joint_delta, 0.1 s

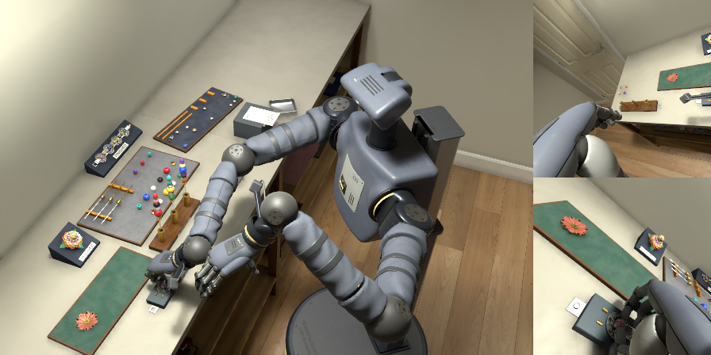R joints 82 -5 -95 54 47 -88 101, 663 22 24, 3 -2 -100, 79 -61 4, 6, tips 18 32 107, 18 60 108, 7 44 64, -10 41 58, -22 41 52. L joints 110 57 -68 98 82 -98 39, 531 301 374, 0 0 -100, -100 0 0, 96, tips 15 12 123, 21 -106 124, 4 -106 125, -13 -107 122, -28 -104 102. Torso joints 660. Base. Camera 676 1073 1420, -20 -69 -69, -96 27 1

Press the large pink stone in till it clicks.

R500501500501500500500502t501499500i500503500m500499505r500500502l500500501 B500500500
